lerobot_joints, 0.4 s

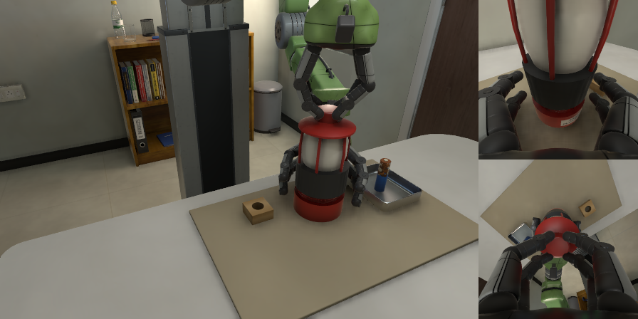R joints -17 28 35 48 60 -148 -159, 596 -42 194, -2 -1 -100, -56 -83 2, 10, tips 20 -12 144, 18 14 145, -18 14 145, -18 -16 145. L joints -14 3 0 73 92 -30 6, 597 -40 50, 74 -62 -26, -65 -76 0, 107, tips 18 62 147, 18 -62 146, -18 -62 147, -18 62 146. Torso joints 753. Base. Camera 966 -344 372, -80 34 -50, 40 92 -2
{"right_j1.pos": -16.9, "right_j2.pos": 28.0, "right_j3.pos": 35.4, "right_j4.pos": 48.1, "right_j5.pos": 60.3, "right_j6.pos": -148.2, "right_j7.pos": -158.7, "right_grip.pos": 8, "right_thumb_x.pos": 20.2, "right_thumb_y.pos": -11.9, "right_thumb_z.pos": 143.9, "right_index_x.pos": 18.4, "right_index_y.pos": 14.4, "right_index_z.pos": 144.5, "right_middle_x.pos": -18.4, "right_middle_y.pos": 14.3, "right_middle_z.pos": 144.9, "right_ring_x.pos": -18.4, "right_ring_y.pos": -16.2, "right_ring_z.pos": 145.1, "left_j1.pos": -13.8, "left_j2.pos": 2.6, "left_j3.pos": 0.1, "left_j4.pos": 73.2, "left_j5.pos": 92.1, "left_j6.pos": -29.6, "left_j7.pos": 6.3, "left_grip.pos": 85, "left_thumb_x.pos": 18.5, "left_thumb_y.pos": 61.7, "left_thumb_z.pos": 146.8, "left_index_x.pos": 18.4, "left_index_y.pos": -61.6, "left_index_z.pos": 146.2, "left_middle_x.pos": -18.4, "left_middle_y.pos": -61.6, "left_middle_z.pos": 147.1, "left_ring_x.pos": -18.4, "left_ring_y.pos": 61.6, "left_ring_z.pos": 146.4, "t1.pos": 753.3, "forward.pos": 0.0, "left.pos": 0.0, "turn_left.pos": 0.0}

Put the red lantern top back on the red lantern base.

{"right_j1.pos": -16.6, "right_j2.pos": 28.5, "right_j3.pos": 34.7, "right_j4.pos": 47.6, "right_j5.pos": 60.4, "right_j6.pos": -147.7, "right_j7.pos": -159.1, "right_grip.pos": 0, "right_thumb_x.pos": 18.2, "right_thumb_y.pos": 7.7, "right_thumb_z.pos": 133.5, "right_index_x.pos": 18.4, "right_index_y.pos": -18.6, "right_index_z.pos": 124.5, "right_middle_x.pos": -18.4, "right_middle_y.pos": -18.7, "right_middle_z.pos": 124.7, "right_ring_x.pos": -18.4, "right_ring_y.pos": 19.6, "right_ring_z.pos": 124.2, "left_j1.pos": -13.8, "left_j2.pos": 2.6, "left_j3.pos": 0.1, "left_j4.pos": 73.3, "left_j5.pos": 92.1, "left_j6.pos": -29.6, "left_j7.pos": 6.3, "left_grip.pos": 62, "left_thumb_x.pos": 18.4, "left_thumb_y.pos": 48.9, "left_thumb_z.pos": 146.8, "left_index_x.pos": 18.4, "left_index_y.pos": -43.0, "left_index_z.pos": 146.2, "left_middle_x.pos": -18.4, "left_middle_y.pos": -45.3, "left_middle_z.pos": 146.5, "left_ring_x.pos": -18.4, "left_ring_y.pos": 43.5, "left_ring_z.pos": 146.4, "t1.pos": 753.3, "forward.pos": 0.1, "left.pos": -0.1, "turn_left.pos": 0.0}
